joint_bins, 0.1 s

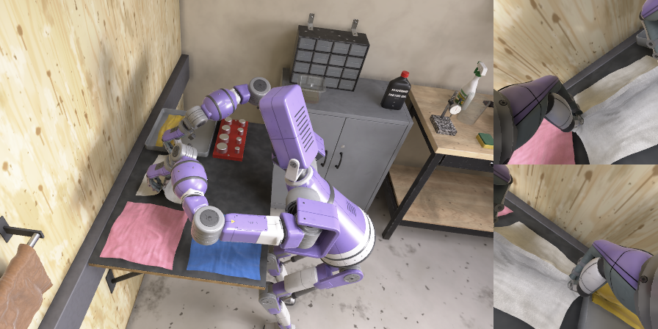R joints -20 134 54 99 83 -54 55, 617 -218 964, 0 0 -100, 100 -1 0, 0, tips 15 33 123, 20 47 124, 5 49 124, -12 47 121. L joints 130 16 -85 85 60 -84 69, 621 -26 964, 1 0 -100, -100 1 -1, 0, tips 15 -32 124, 20 -45 124, 5 -44 124, -12 -47 121. Torso joints 314. Base. Camera 301 876 1980, -1 -73 -69, -99 -8 9

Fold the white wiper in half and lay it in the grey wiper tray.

129 128 128 128 130 127 127 0 128 128 128 128 128 128 128 128 128 128 128 128 129 128 129 127 129 127 127 0 128 128 128 128 128 128 128 128 128 128 128 128 128 128 128 128
